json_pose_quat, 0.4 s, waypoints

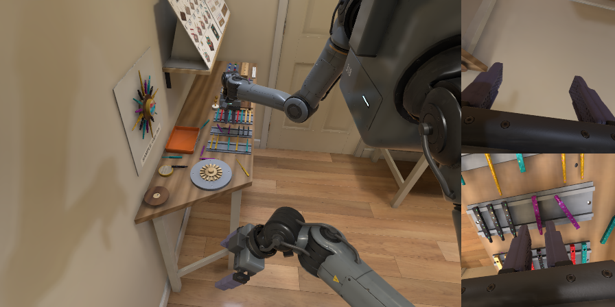R 388 -532 63, -1 0 -100, 100 0 -1, 22. L 330 210 156, 56 0 -83, 0 100 0, 94. Base. Camera 305 520 794, 5 -74 -67, -100 -9 3
{"right": {"position": [0.388, -0.532, 0.063], "rotation": [0.003, -0.707, -0.707, 0.001], "gripper": 0.022}, "left": {"position": [0.330, 0.210, 0.156], "rotation": [0.294, 0.000, 0.956, 0.002], "gripper": 0.094}, "base": [0.000, 0.000, 0.000]}

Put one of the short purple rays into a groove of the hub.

{"right": {"position": [0.388, -0.537, 0.027], "rotation": [0.002, -0.707, -0.708, 0.001]}}
